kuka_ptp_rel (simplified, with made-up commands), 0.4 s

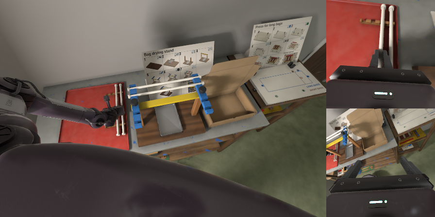R joints 70 132 -89 110 -33 44 -105, 320 -525 404, 64 42 -64, 33 -91 -26, 110. L joints 49 57 -118 81 13 -43 -59, 466 424 25, 62 33 -71, 47 -88 0, 11. Torso joints 912. Base. Head 17 60. Camera 117 19 806, 47 15 -87, 30 -96 0

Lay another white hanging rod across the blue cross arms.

L: PTP_REL {A1 3.34, A2 5.98, A3 1.08, A4 8.31, A5 -1.94, A6 -1.84, A7 -2.77}
L: GRIP(0.0)
